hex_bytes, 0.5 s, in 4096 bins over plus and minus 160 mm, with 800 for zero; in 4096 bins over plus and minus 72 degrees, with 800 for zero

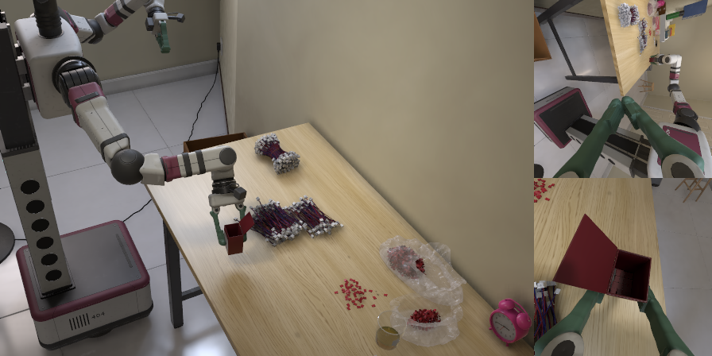R -30 1079 1071, 19 76 -62, -95 0 -30, 38. L -302 940 1845, 30 49 -82, 31 -86 -40, 0. Camera 1153, 4 63 78, 100 -6 0

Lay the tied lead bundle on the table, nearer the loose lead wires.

8458D8AC96F57FE938A808007FF7FF800800800FFF
